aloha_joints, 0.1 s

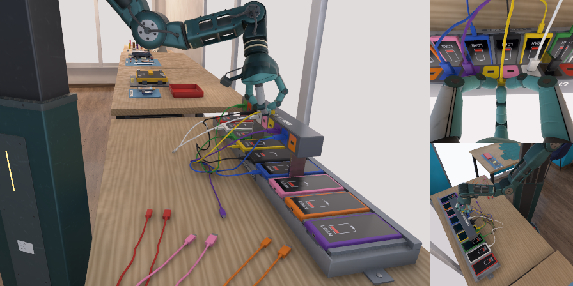R joints 77 34 73 -32 -97 -77, 160 -536 182, 18 -29 -94, 98 1 19, 9, tips 0 -17 137, 15 9 137, -4 2 133. Torso joints 823. Base. Camera -693 -624 412, 90 25 -36, 28 -96 4
[1.347, 0.587, 1.265, -0.561, -1.697, -1.337, 0.06, 0.000, -0.017, 0.137, 0.015, 0.009, 0.137, -0.004, 0.002, 0.133, 0.823, 0.000, 0.000, 0.000]

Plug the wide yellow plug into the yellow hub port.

[1.345, 0.594, 1.242, -0.565, -1.690, -1.335, 0.04, 0.000, -0.015, 0.136, 0.011, 0.009, 0.135, -0.005, 0.003, 0.134, 0.823, 0.000, 0.000, 0.000]
